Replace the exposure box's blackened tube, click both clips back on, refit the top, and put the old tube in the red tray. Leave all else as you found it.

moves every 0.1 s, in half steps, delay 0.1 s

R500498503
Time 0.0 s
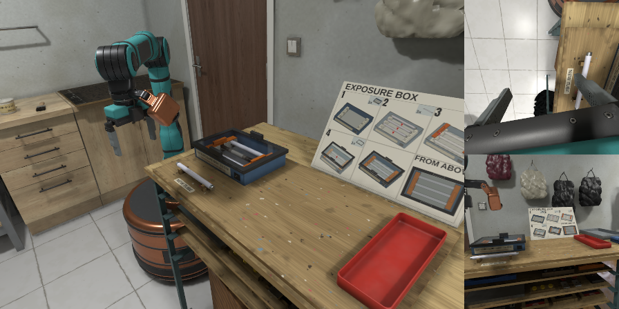C527 R426585434500600500560500580110

E490510
E465534
E431566
E400594
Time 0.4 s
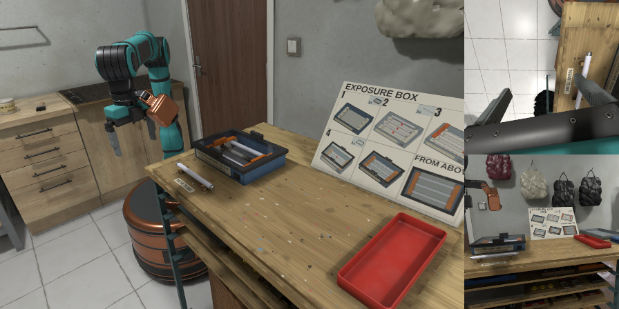C527 R426585434500600500560500580110

E385609
R500496503 E390604
E415581
hold
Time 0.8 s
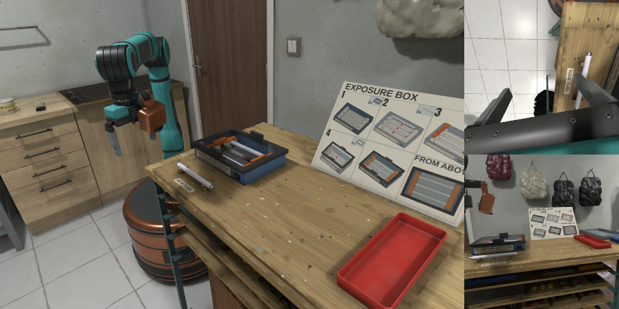C527 R426585434500600500560500580110

hold
hold
hold
hold
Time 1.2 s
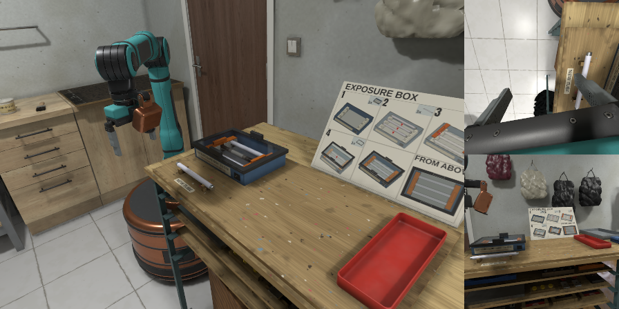C527 R426585434500600500560500580110

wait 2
R522500513494502495460
R547500523488506487460
R579502536479510478460
R598502543474512472460
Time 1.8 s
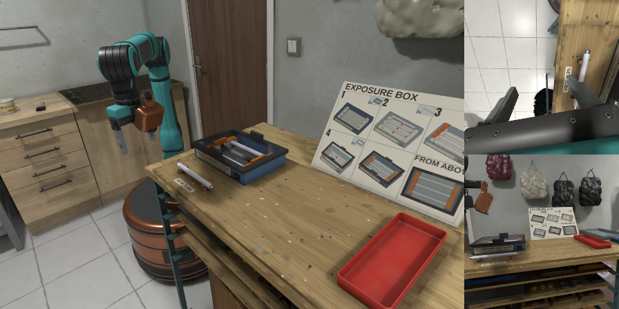C527 R429585435503600498561500580076

R610504546471514469460
R615502548469514468480
R615502549467514468500
R616502549468514467500
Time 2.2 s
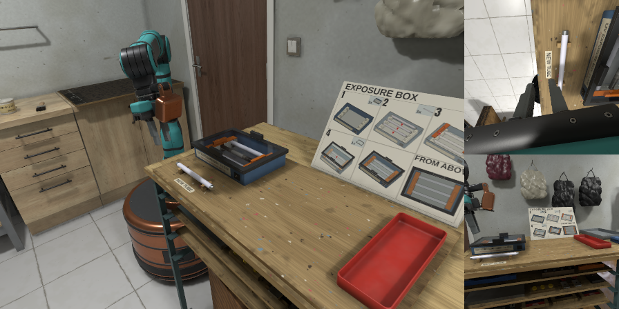C527 R446586442517597482567502575025

R617502549467514465500
R615500550469514466500
R609500549470512468500
R599498544472512471500
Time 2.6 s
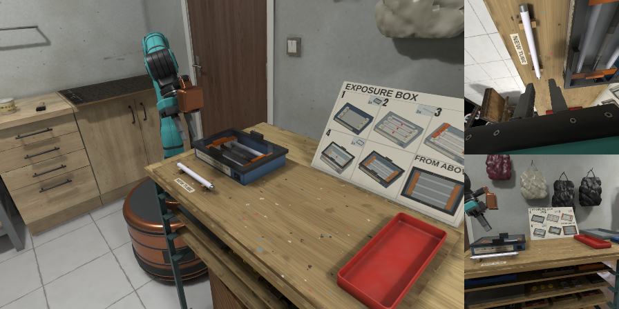C527 R465587450532587463573502568025

R580498534476510476500
R557496526482508481500
R534498516
R516498508495500493500
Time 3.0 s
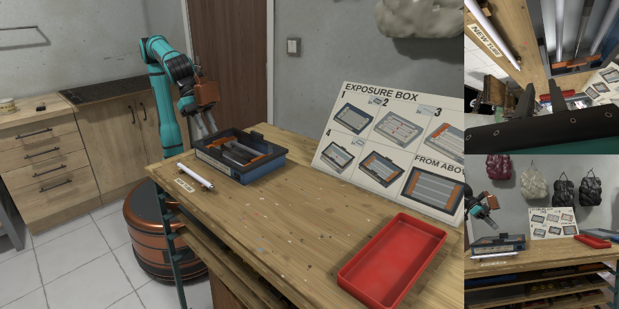C527 R479587456540576450577501563025

hold
hold
hold
hold
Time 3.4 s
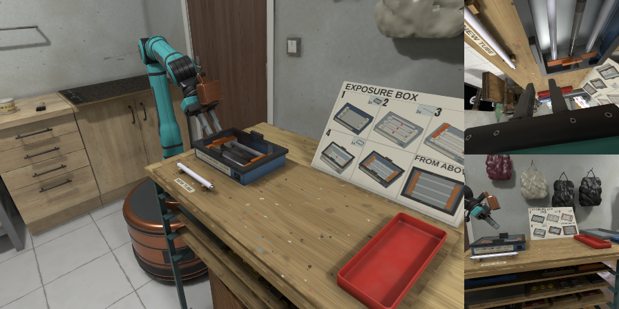C527 R481587457542574448577500563025

hold
R497496503
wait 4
R499498502500502500500
B500499501
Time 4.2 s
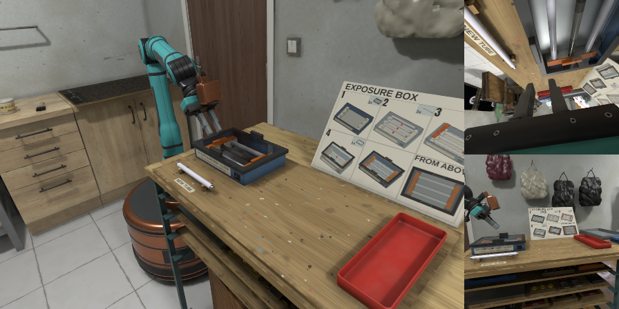C527 R481586457542574448577500563025

hold
B499498502
B499498502
R497498500 B499498503
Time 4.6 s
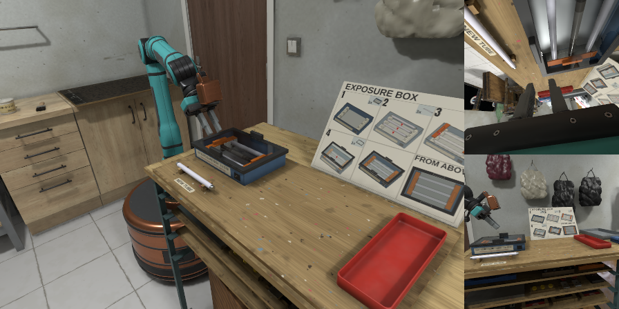C527 R481587457542574448578500563025

R497498500 B499498503
R497498500500502500500 B498498503
B498497503
R497496500 B498497503
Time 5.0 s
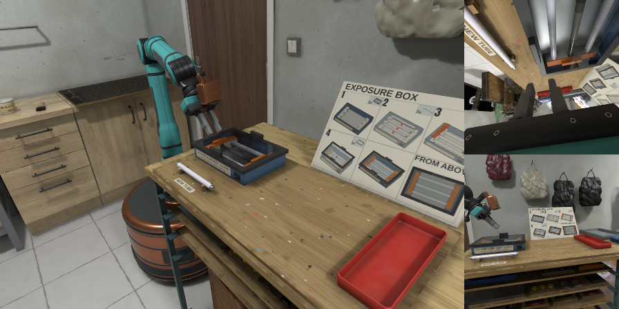C527 R481587457542574448577500563025

R498498499500502500500 B499497504
B498497504
R497498500500502500500 B498496504
R496496502500502500500 B498496505
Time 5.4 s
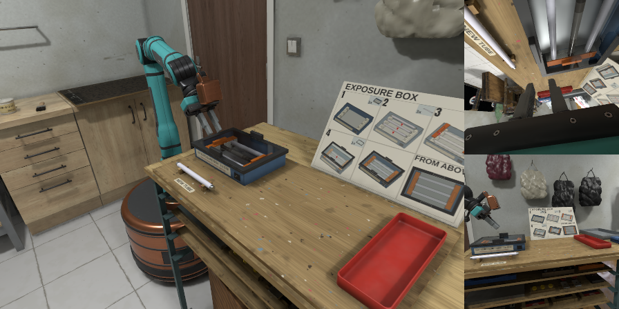C527 R481587457542574448577500563025

R496498499500504500500 B498496505
B498496506
B497495506
R498498499500502500500 B497495506
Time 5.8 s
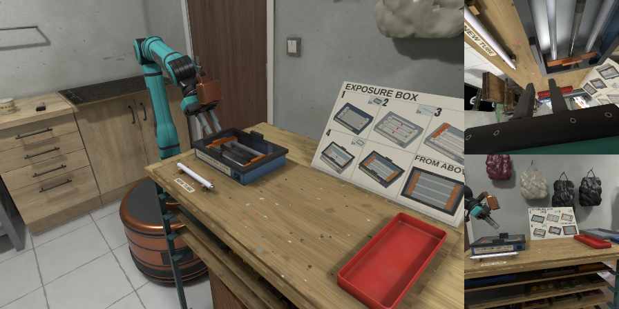C527 R481586457542574448578500563025

R496496499500504500500 B497495506
B497494507
R497498500500504500500 B497494507
R496498499 B497494507
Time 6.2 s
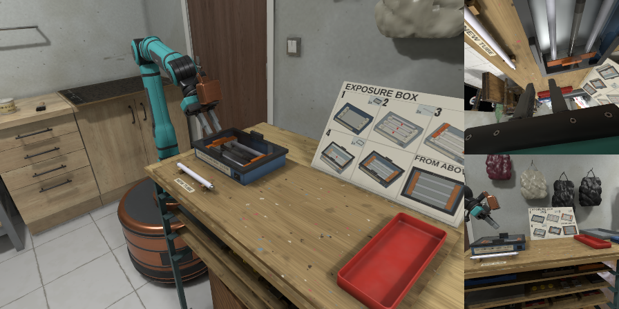C527 R481586457542575448577500563025

R498498499500504500500 B497494507
R497498497498504499500 B497493508
R497498497498504499500 B497493508
R496498499500504500500 B496493509
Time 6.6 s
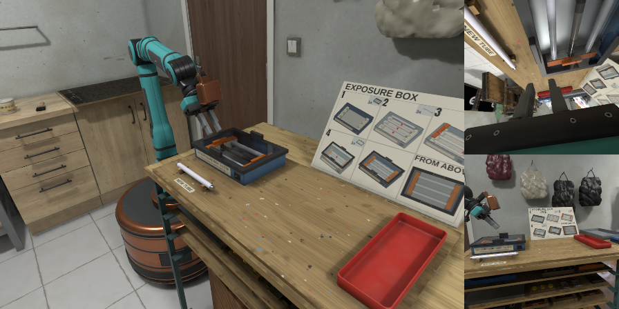C527 R481586457542574448577500563025

R496498499500504500500 B496493509
R496496499500506500500 B496493509
R497498497 B496492509
R497498497500506500500 B496492510
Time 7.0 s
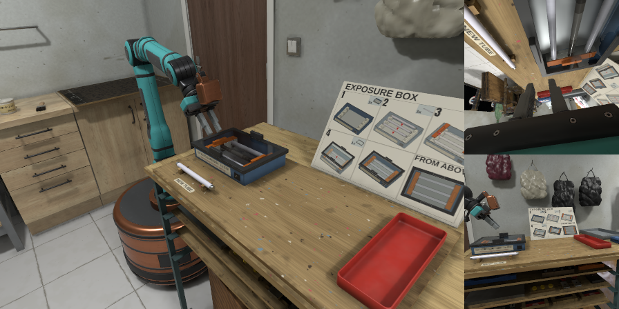C527 R481586457543574448577500564025

R495498496 B496492510
R495498496500506500500 B496492510
B495491510
R495496496500506500500 B495491511
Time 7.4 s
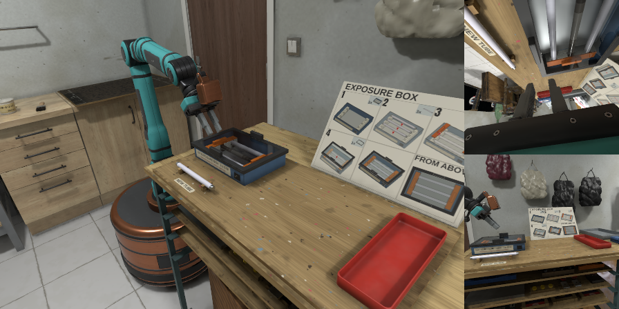C527 R481587457542574448577500563025

R495496496500506500500 B495491511
R497496497500506500500 B495491511
R497498497500506500500 B495490512
R494498498500506500500 B495490512
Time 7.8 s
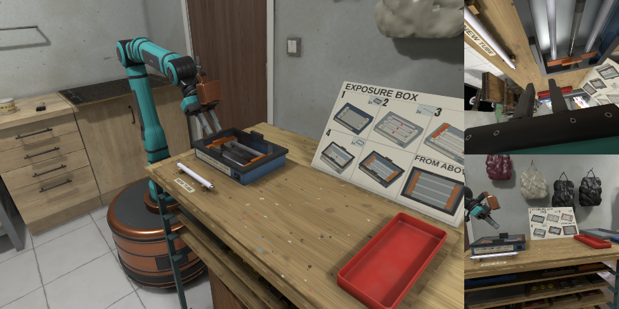C527 R481586457542575448577500563025

R494498495499506502500 B495490512
R495498496498506499500 B495490512
R495498496498506499500 B495489513
R494498498500506500500 B494489513
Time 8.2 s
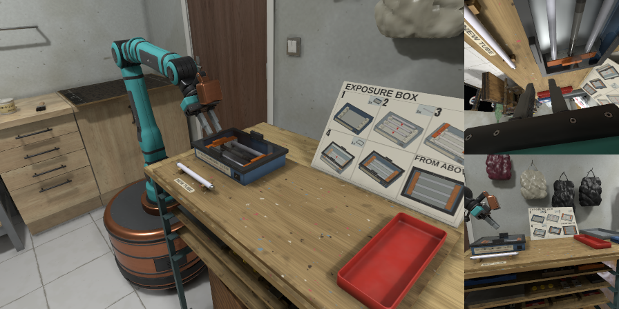C527 R481586457542574448577500564025

R494498498500506500500 B494489513
R494496498500506500500 B494489513
R495498496500508500500 B495489514
R494498495500508500500 B494489514
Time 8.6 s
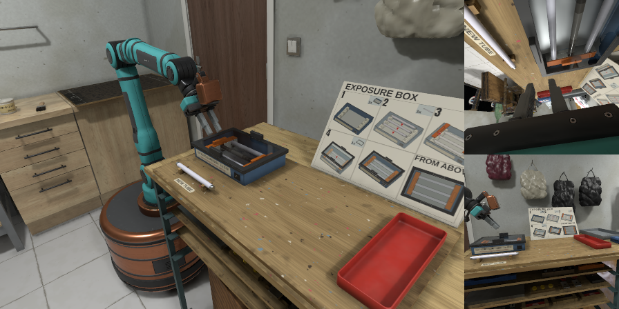C527 R481586457543574448577500564025

R495498496500508500500 B494488514
R494496495500506500500 B494488514
R495496493500506500500 B494488515
R497498495500508500500 B494488515
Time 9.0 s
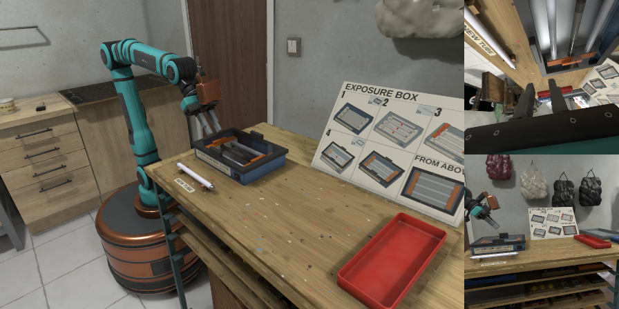C527 R481586457543574448577500564025

R494498495500508500500 B493488515
R495498496500508500500 B493487515
R493498496500508500500 B493487515
R494498495500508500500 B494487516
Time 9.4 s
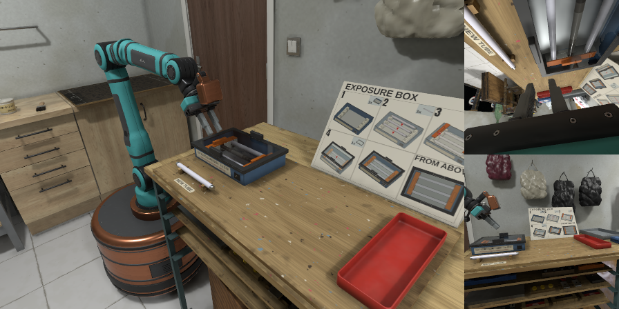C527 R481586457543575449577500564025

R494498495500508500500 B494487516
R494498495498508499500 B493487516
R494498495498508499500 B493487516
R494498495500508500500 B493486516
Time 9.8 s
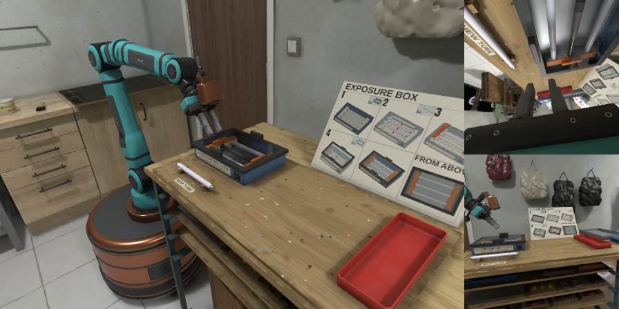C527 R482586457543574449577500564025

R494498495500508500500 B493486517
R495498493500508500500 B493486517
R494498495499508502500 B493486517
R494498495500508500500 B492486517
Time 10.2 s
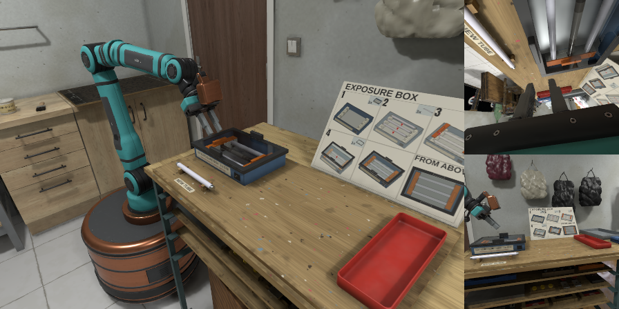C527 R482586457543574449577500564025

R492498494500510500500 B492486517
R492496494500510500500 B493485518
R494498495500510500500 B493485518
R495498493500508500500 B492485518
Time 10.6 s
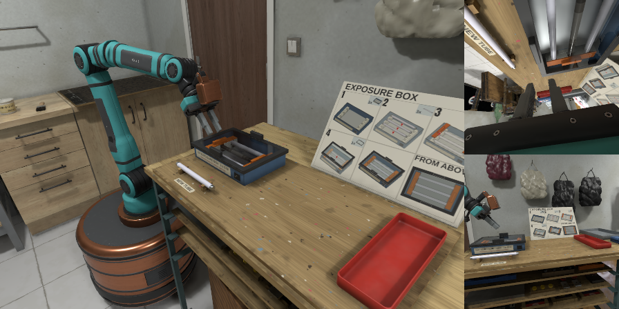C527 R482586457543574448577500564025

R492498494500508500500 B492485518
R492496494500508500500 B492485518
R494498492500510500500 B493485518
R494498495500510500500 B492485518
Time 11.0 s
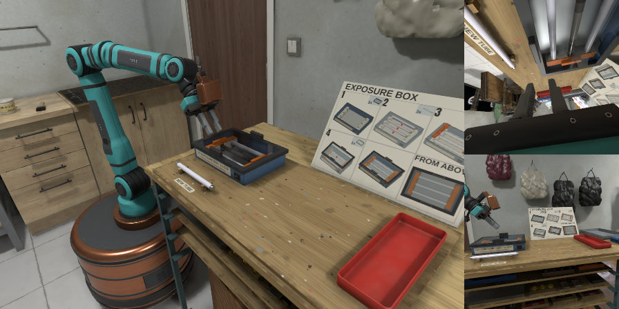C527 R481586457543574449577500564025

R492498494500510500500 B492485518
R492498494500510500500 B492485519
R492498494500510500500 B492484519
R495498493500508500500 B492484519
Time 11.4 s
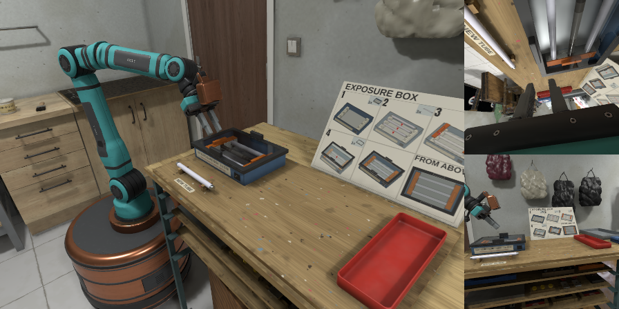C527 R481586457543575449577500564025

R494496492498508499500 B492484519
R494496492498510499500 B492484519
R492498494500510500500 B492484519
R492498494500510500500 B492484519
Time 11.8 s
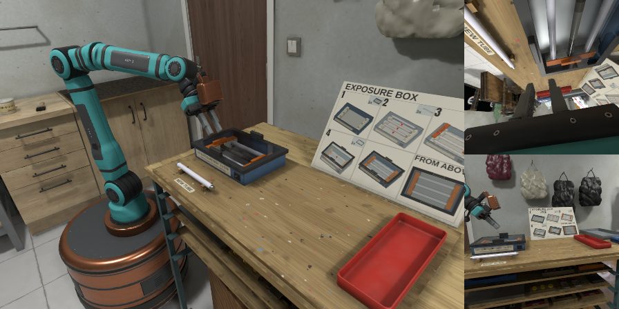C527 R482586457543574449577500564025

R492498494500510500500 B492484519
R492498494500510500500 B492484520
R492496494500510500500 B492484520
R494496492500510500500 B492484520
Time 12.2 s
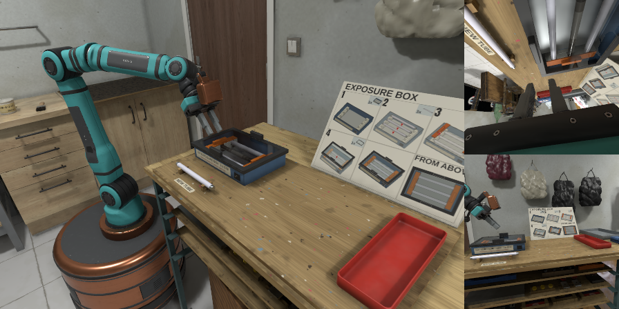C527 R482587457543574449577500564025

R494496492500510500500 B491484519
R494498492500510500500 B491484520
R492498494500510500500 B491483520
R492498494500510500500 B492483520
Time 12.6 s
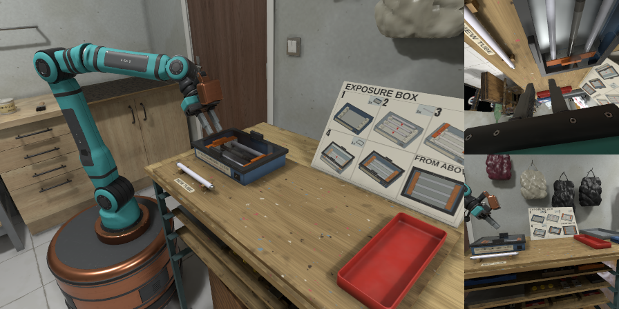C527 R482586457543574449577500564025

R494498492500510500500 B492483520
R494498492500510500500 B492484520
R492498494500510500500 B491484520
R492498494500510500500 B491483520
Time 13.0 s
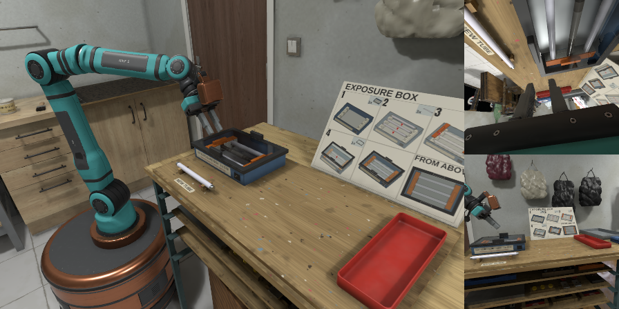C527 R482586457543575449577500564025

R491498492499510502500 B492483520
R492498491499510502500 B492483520
R494498492500510500500 B491483520
R492498491498510499500 B491483520
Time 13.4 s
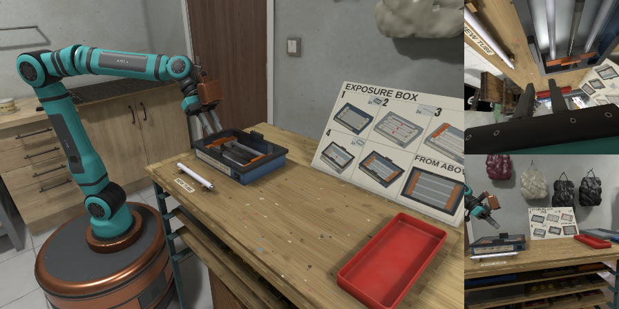C527 R482587457543575449577500564025

R492498491498510499500 B492484520
R494498492500510500500 B492484520
R492498494500510500500 B491483520
R491496492500510500500 B491483520
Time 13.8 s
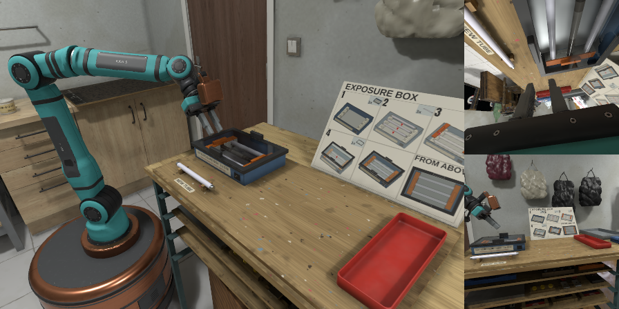C527 R482587457543574449577500564025

R491498492500510500500 B491483521
R494498492500510500500 B492483521
R494498492500510500500 B492483520
R494498492500510500500 B492483520
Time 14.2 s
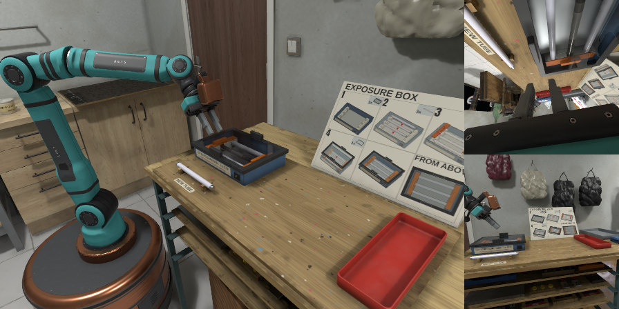C527 R482586457543574449576500565025

R492496494500510500500 B491484520
R491496492500512500500 B491484520
R491496492500512500500 B491484520
R492498491500510500500 B492483520
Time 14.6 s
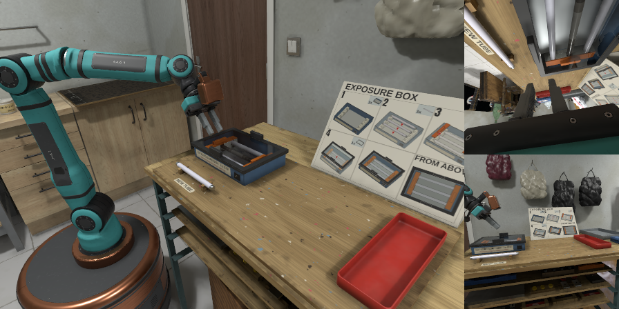C527 R482586457543574449576500565025

R494498492500510500500 B492483520
R494498492500510500500 B492483520
R494498492500510500500 B491484520
R494498492500510500500 B491484519
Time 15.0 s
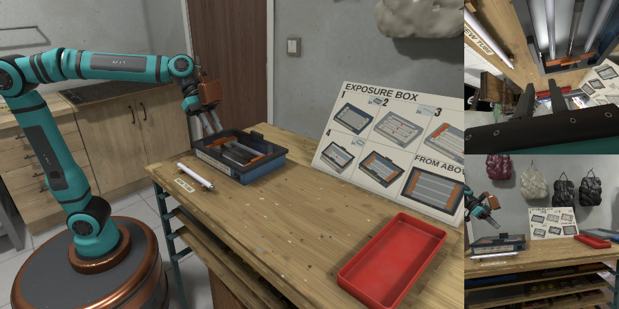C527 R482586457543574449577500564025

R492498491500510500500 B492484519
R492498491500510500500 B492483520
R494498492500510500500 B492484520
R492498491498510499500 B492484519
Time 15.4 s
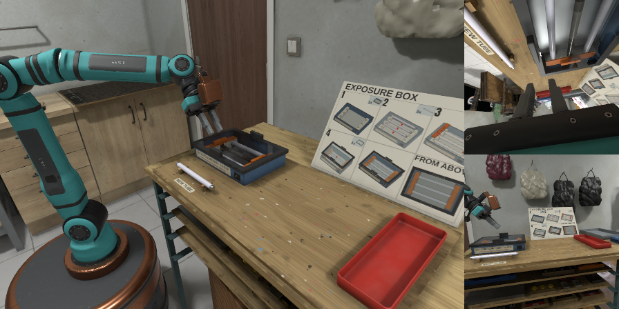C527 R482587457543575449576500564025

R492498494498510499500 B492484519
R492498494500510500500 B492484519
R492498494500510500500 B492484519
R494496492500510500500 B492484519
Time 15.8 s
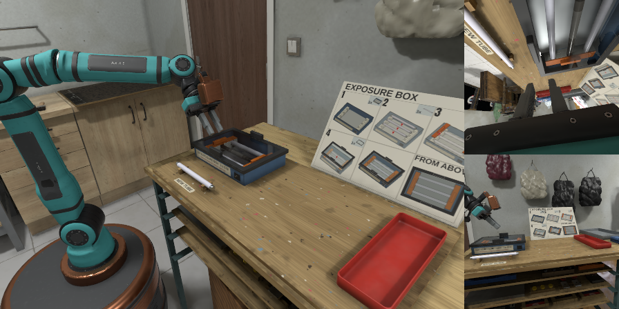C527 R482587457543574449577500564025

R492498491500510500500 B492484519
R492498491500510500500 B492485519
R494498492500508500500 B492485519
R492496494500508500500 B492485518
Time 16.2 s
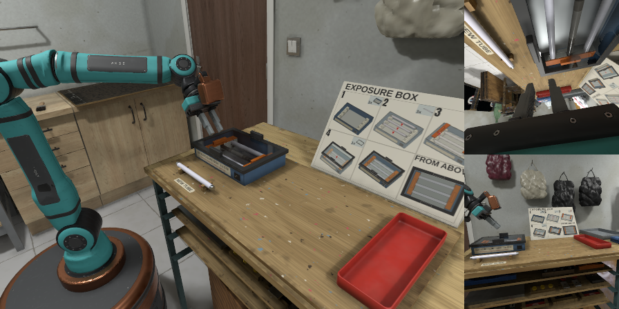C527 R482587457543574449577500564025

R494496492500508500500 B492485518
R492498491500510500500 B492485518
R494498492500510500500 B492485518
R494498492500510500500 B493485518
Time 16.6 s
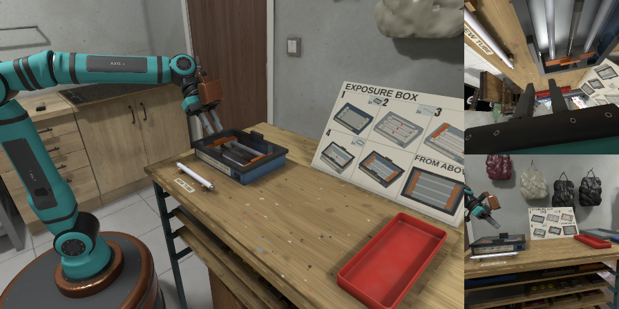C527 R482586457543574449576500565025

R492498494500508500500 B493485518
R492498494500508500500 B492485518
R494498492500508500500 B492485518
R494496492500510500500 B493486517
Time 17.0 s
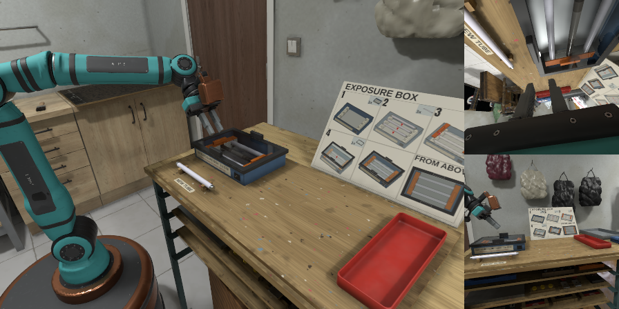C527 R482587457543574449576500565025

R494498492500510500500 B493486517
R492498494500510500500 B493486517
R492498491500508500500 B493486517
R494498492500508500500 B493486516
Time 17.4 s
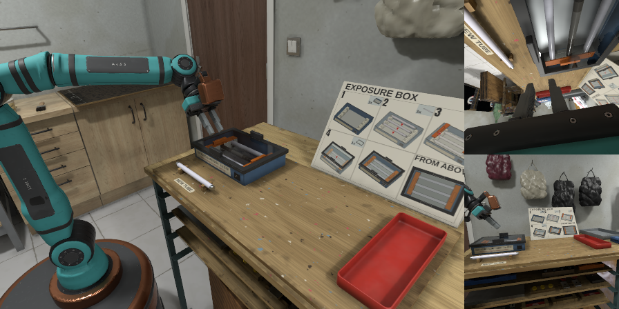C527 R482586457543574449577500564025

R494498492500508500500 B493486516
R494496492500508500500 B493487516
R494496495500508500500 B493487516
R494496495500508500500 B493487516
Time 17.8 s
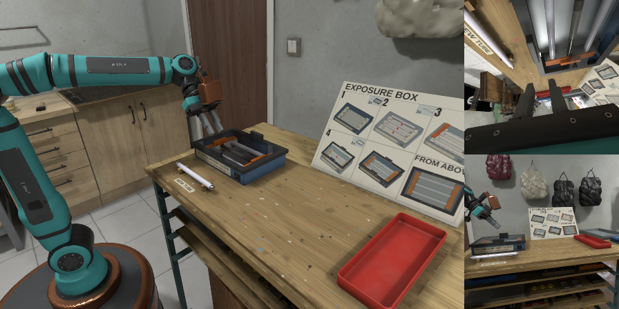C527 R483587457543574449576500564025

R494498492500508500500 B493487516
R494498492500508500500 B494487516
R494498492500508500500 B494487515
R494498495500508500500 B494488515
